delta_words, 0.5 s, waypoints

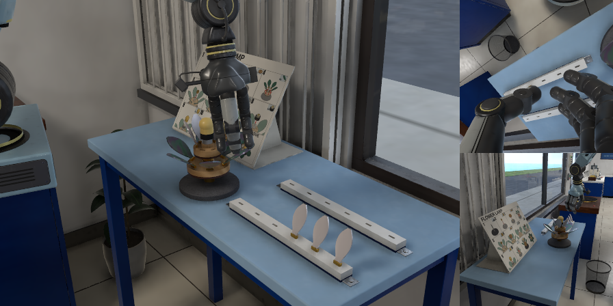R -1 431 1034, 12 97 -23, -1 24 97, 14, tips 0 -4 171, 30 51 178, 0 33 178, -30 51 178. Base. Camera 640, -1 40 92, 100 3 0

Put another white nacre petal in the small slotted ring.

R right 103 down 53 near 41 cw 41 tipright 2 close 1t500500500i500500500m500500500r500500501 B500500500
